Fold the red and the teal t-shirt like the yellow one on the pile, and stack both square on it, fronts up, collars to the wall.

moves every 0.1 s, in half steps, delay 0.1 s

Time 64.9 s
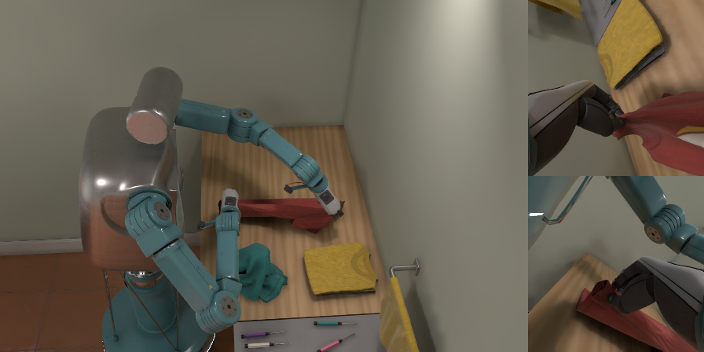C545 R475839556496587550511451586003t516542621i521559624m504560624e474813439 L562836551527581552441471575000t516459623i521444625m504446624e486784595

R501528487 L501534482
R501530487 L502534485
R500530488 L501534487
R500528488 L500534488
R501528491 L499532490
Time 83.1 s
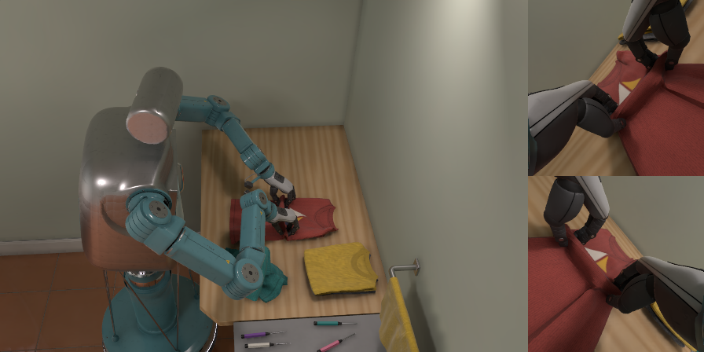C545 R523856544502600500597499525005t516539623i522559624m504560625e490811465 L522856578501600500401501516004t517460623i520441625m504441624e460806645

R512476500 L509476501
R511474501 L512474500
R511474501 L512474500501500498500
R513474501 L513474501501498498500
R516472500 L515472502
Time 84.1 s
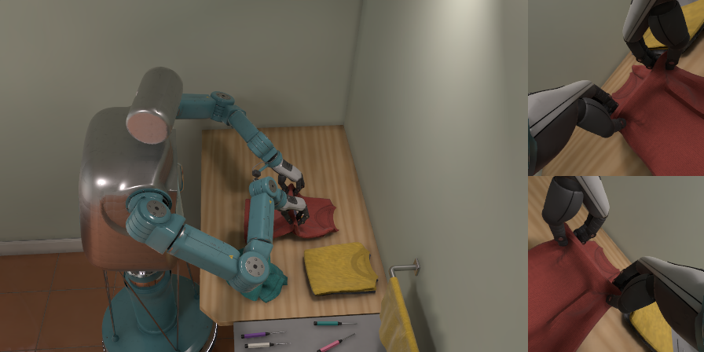C545 R531841545503600500597498526005t516539623i521559625m504560625e495803466 L529841578504600501401504515004t517460623i521441625m504441624e465800644

R525466501501498498500 L524464502501500498500
R525466501t502517494m501495498 L524466502e516476496
R527464502499500497500 L524464502499498497500
R526464503499500497500 L525464501499498497500
R527462502500498496500 L525464501
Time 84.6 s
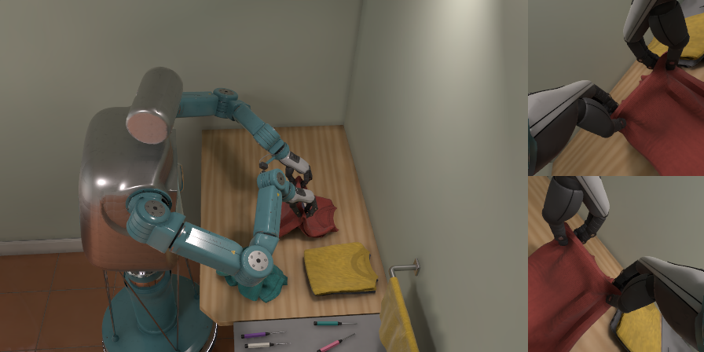C545 R538832545505600500596496526005t516539623i521559625m504560625e498798467 L536832578505600501401505514004t517460623i521441625m504441624e469795642

R528462500t501517493m500494498 L525462501501498498500
R525462501501498498500 L522462501500498496500
R527464502501498498500 L524462502500498496500
R527462502500498496500i499487496 L524462502500498496500
R528462500500498496500t501518493 L525462501500496496500
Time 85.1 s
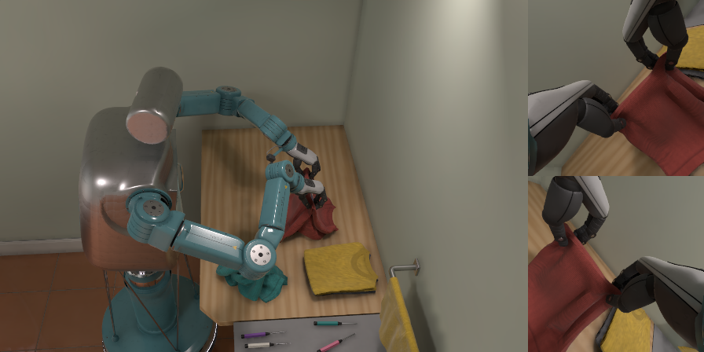C545 R545822545507600500596493528005t516540623i521559625m504560625e500793469 L542822579508600501401508512004t517460623i521441625m504441624e472791640

R527462502500496496500i499487495 L525464501
R527464502500496496500i499487495e508472502 L525462501500498496500
R527464502 L524462502500498496500
R525464501500498496500i499487495 L522464501500496496500
R523466500500498496500 L521466500
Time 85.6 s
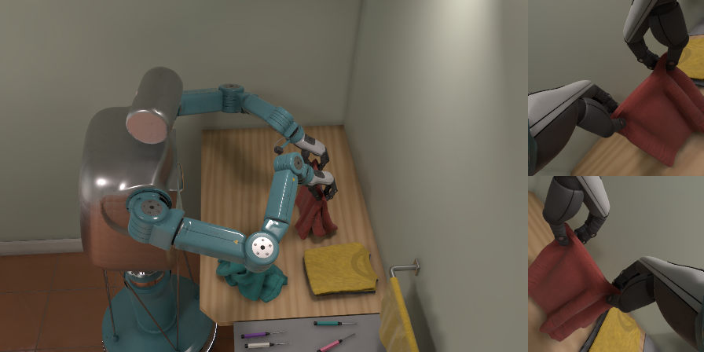C545 R552812546510599501595490531005t516539624i521558625m504560625e502786470 L549812579511599501401511510004t517460623i521441625m504441624e476786637

R522466499500498496500 L517468498502498497500
R519468499502498497500 L514468499502498497500
R516468500502496497500 L512470500500498496500
R514470499 L512470500500496496500e507478495
R513474498499498497500 L510472499
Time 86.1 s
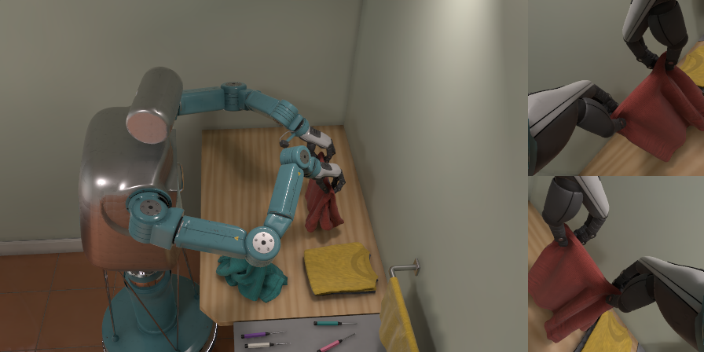C545 R557804546513599502594487533005t516539624i521559625m504560625e503782471 L552804579514599502401514507004t517460623i521441625m504441624e478781635

R510474499499498497500 L508474498501498498500
R508474498499496497500 L506476497499498497500
R508478498 L506476497499496497500
R508480498502498497500 L504478498
R506482497502498497500 L504482498501498498500
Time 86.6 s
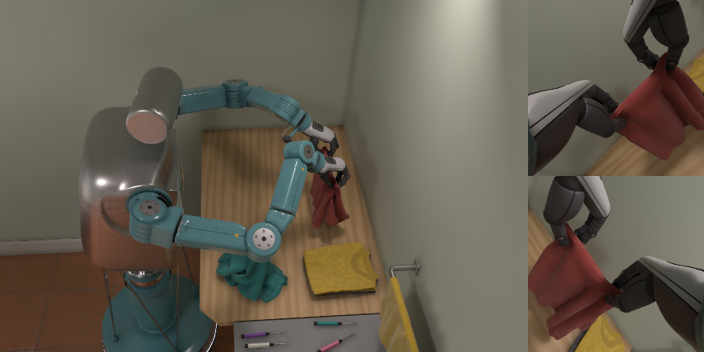C545 R559798545515599502592485535005t516539624i520559625m504560625e504779472 L554797578516599503401516505004t517460623i521441625m504441624e480777633

R504488498 L503490499
hold
hold
hold
hold
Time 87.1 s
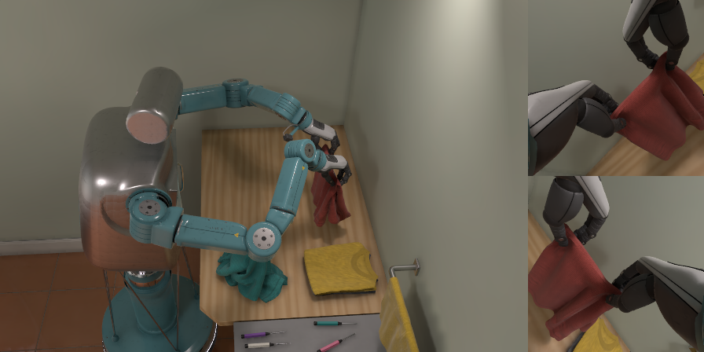C545 R560796545516599503592484535005t516539624i520559625m504560625e504778471 L555796578516599503401516505004t517460623i521441625m504441624e480777632

hold
hold
hold
hold
hold
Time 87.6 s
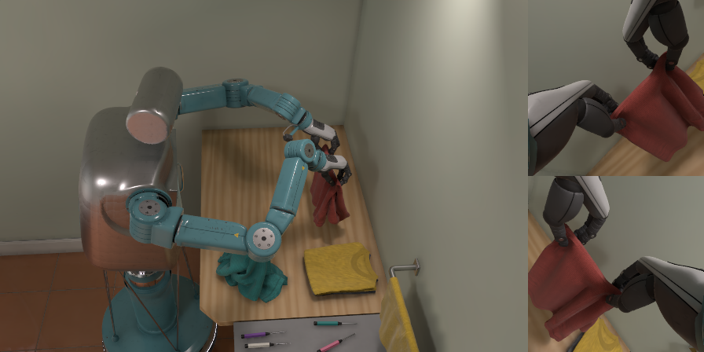C545 R560796545516599503592484535005t516539624i520559625m504560625e504779471 L555796578516599503401516505004t517460623i521441625m504441624e480777632

hold
hold
hold
hold
hold
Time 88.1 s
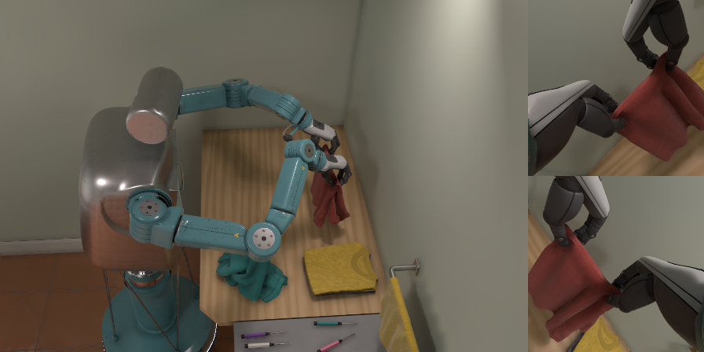C545 R560796545516599503592484535005t516539624i520559625m504560625e504779471 L555796578516599503401516505004t517460623i521441625m504441624e480777632

hold
hold
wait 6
B500494500
B500481500
B500466500
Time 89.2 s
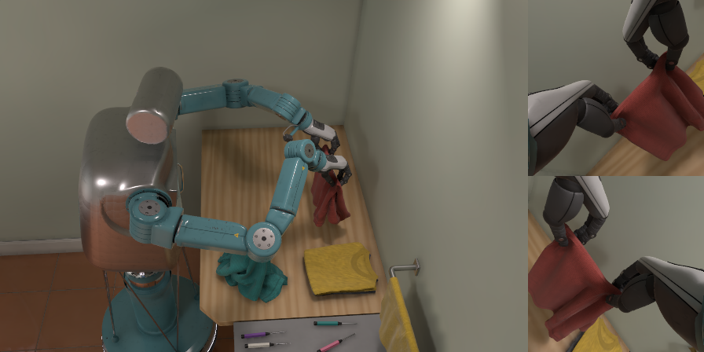C545 R560796543516599502592484536005t516539624i520559625m504560625e504779468 L555796575516599503401516504004t517460623i521441625m504441624e480777629

R502500492500500500500 B500454499
B500448499
B500449500
B500456500
B500470500
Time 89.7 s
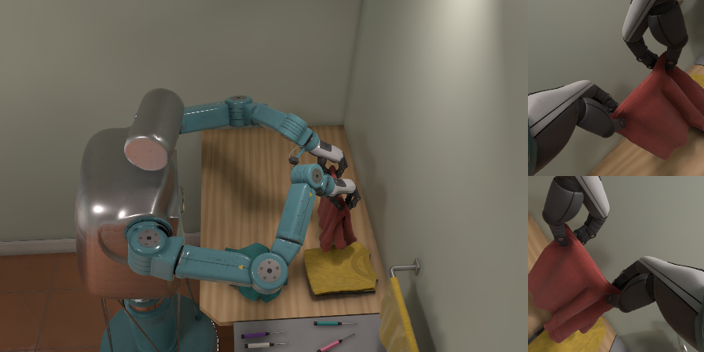C545 R564796515516599502592484535005t516539624i520559625m504560625e508778442 L559796548516599503401516505004t517460623i521441625m504441624e484777603

B500486500
hold
hold
hold
hold
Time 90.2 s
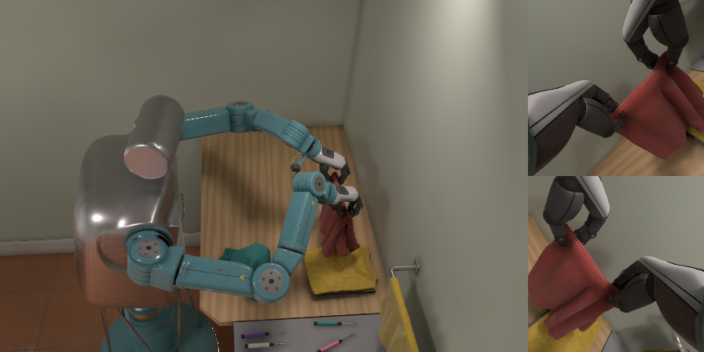C545 R564796513516599502592484535005t516539624i520559625m504560625e508778439 L559796545516599503401516505004t517460623i521441625m504441624e485777600

hold
hold
hold
hold
hold
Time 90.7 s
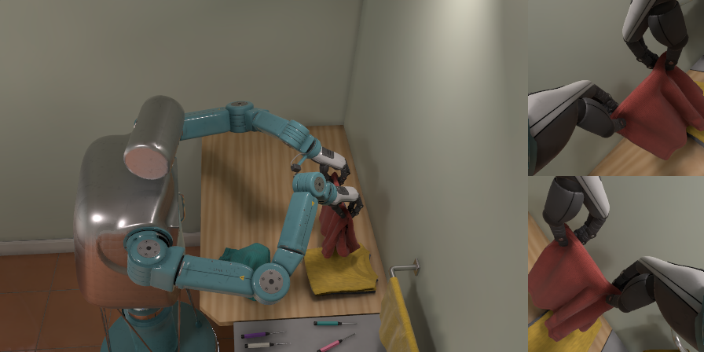C545 R565796512516599502592484535005t516539624i520559625m504560625e508778439 L559796545516599503401516505004t517460623i521441625m504441624e485777600

hold
R505500491501500498500 L505498491501500498500
R512498484500500496500 L511498481500500496500
R517498475501500494500 L515498474501500494500
R519498474502500492500 L518498476501500494500
